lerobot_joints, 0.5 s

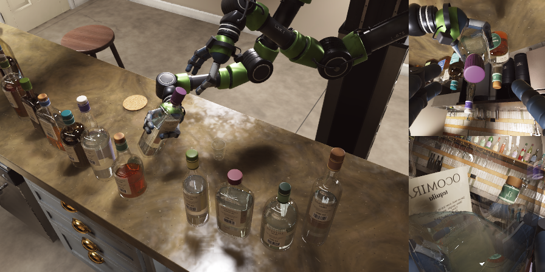R joints 38 21 76 79 -90 -19, 688 -422 169, 96 26 13, 17 -88 45, 24, tips 0 -19 141, 12 21 143, -12 22 143. L joints -56 54 76 -45 -98 -82, 575 -341 329, 44 -46 -77, 69 72 -4, 80, tips 0 49 146, 12 -48 147, -12 -48 147. Torso joints 686. Camera 1288 189 959, -58 -42 -70, -55 83 -4
{"right_j1.pos": 38.2, "right_j2.pos": 20.8, "right_j3.pos": 76.1, "right_j4.pos": 79.2, "right_j5.pos": -90.3, "right_j6.pos": -19.1, "right_grip.pos": 19, "right_thumb_x.pos": 0.0, "right_thumb_y.pos": -19.4, "right_thumb_z.pos": 141.3, "right_index_x.pos": 11.5, "right_index_y.pos": 21.5, "right_index_z.pos": 143.1, "right_middle_x.pos": -11.5, "right_middle_y.pos": 22.3, "right_middle_z.pos": 142.9, "left_j1.pos": -55.8, "left_j2.pos": 53.8, "left_j3.pos": 76.0, "left_j4.pos": -45.4, "left_j5.pos": -97.5, "left_j6.pos": -82.0, "left_grip.pos": 63, "left_thumb_x.pos": 0.0, "left_thumb_y.pos": 49.2, "left_thumb_z.pos": 145.9, "left_index_x.pos": 11.5, "left_index_y.pos": -47.9, "left_index_z.pos": 147.0, "left_middle_x.pos": -11.5, "left_middle_y.pos": -47.8, "left_middle_z.pos": 147.0, "t1.pos": 686.3}

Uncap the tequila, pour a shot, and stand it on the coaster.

{"right_j1.pos": 41.1, "right_j2.pos": 24.7, "right_j3.pos": 68.7, "right_j4.pos": 74.8, "right_j5.pos": -95.9, "right_j6.pos": -32.8, "right_grip.pos": 8, "right_thumb_x.pos": 0.0, "right_thumb_y.pos": 1.0, "right_thumb_z.pos": 134.1, "right_index_x.pos": 11.5, "right_index_y.pos": 3.4, "right_index_z.pos": 138.3, "right_middle_x.pos": -11.5, "right_middle_y.pos": 2.9, "right_middle_z.pos": 137.3, "left_j1.pos": -57.2, "left_j2.pos": 51.7, "left_j3.pos": 77.1, "left_j4.pos": -44.3, "left_j5.pos": -97.3, "left_j6.pos": -80.9, "left_grip.pos": 64, "left_thumb_x.pos": 0.0, "left_thumb_y.pos": 49.2, "left_thumb_z.pos": 146.1, "left_index_x.pos": 11.5, "left_index_y.pos": -48.2, "left_index_z.pos": 147.0, "left_middle_x.pos": -11.5, "left_middle_y.pos": -48.2, "left_middle_z.pos": 147.0, "t1.pos": 686.6}
